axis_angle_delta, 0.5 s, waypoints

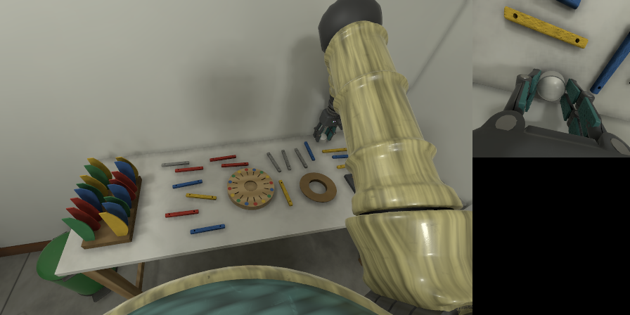R 795 -641 33, 10 -1 -100, 10 99 0, 49. Base. Camera 128 -22 729, 66 -18 -73, -26 -97 0

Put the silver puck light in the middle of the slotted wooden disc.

position: 0.0 0.1 2.6; rotation: -0.23 0.81 0.53 0.3; gripper: 3.9
base: 0.0 0.0 -0.1
